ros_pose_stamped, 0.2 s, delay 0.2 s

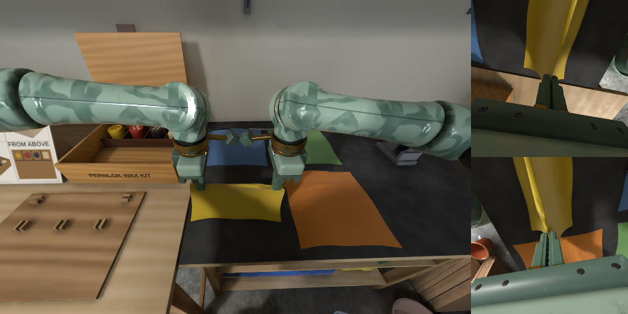R 487 -106 99, -1 0 -100, 100 2 -1, 2. L 485 89 99, 0 0 -100, -100 -2 0, 2. Base. Head 0 42. Camera 214 0 438, 74 0 -67, 0 -100 0
right_pose: {position: {x: 0.4870, y: -0.1060, z: 0.0986}, orientation: {x: -0.699, y: -0.715, z: 0.003, w: 0.001}}
right_gripper: {position: 0.0020}
left_pose: {position: {x: 0.4848, y: 0.0891, z: 0.0990}, orientation: {x: -0.713, y: 0.701, z: 0.000, w: 0.001}}
left_gripper: {position: 0.0018}
base: {forward: 0.0000, left: 0.0000, turn_left: 0.000}
head: {pan: 0.002, tilt: 0.732}

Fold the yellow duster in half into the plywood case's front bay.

right_pose: {position: {x: 0.4946, y: -0.1068, z: 0.1457}, orientation: {x: -0.702, y: -0.712, z: 0.003, w: 0.001}}
right_gripper: {position: 0.0037}
left_pose: {position: {x: 0.4946, y: 0.0894, z: 0.1462}, orientation: {x: -0.713, y: 0.701, z: 0.001, w: 0.002}}
left_gripper: {position: 0.0000}
base: {forward: 0.0001, left: 0.0000, turn_left: 0.000}
